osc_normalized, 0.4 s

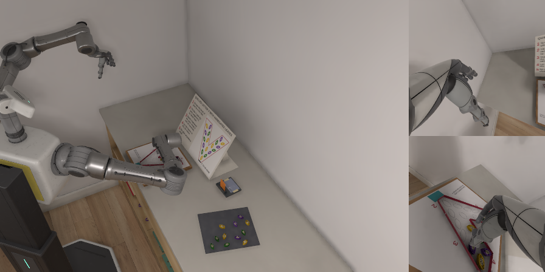R 570 -374 53, 1 0 -100, 66 75 1, 6, tips 17 35 123, 18 68 124, 7 47 75, -11 44 67. L 672 -54 492, 0 0 -100, -100 0 0, 104, tips 9 10 133, 25 -112 135, 6 -113 135, -11 -113 131. Base. Camera -747 -995 1547, 70 20 -68, 29 -96 1

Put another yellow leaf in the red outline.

[-0.276, -0.358, 0.020, 0.027, 0.095, -0.172, 0.64, -0.002, -0.032, 0.000, -0.003, 0.026, 0.000, 0.000, 0.000, 0.021, 0.000, -0.001, 0.007, 0.000, 0.000, 0.000, 0.000, 0.000, 0.000, -1.00, 0.000, 0.000, 0.000, 0.000, 0.000, 0.000, 0.000, 0.000, 0.000, 0.000, 0.000, 0.000, 0.000, 0.000, 0.000]
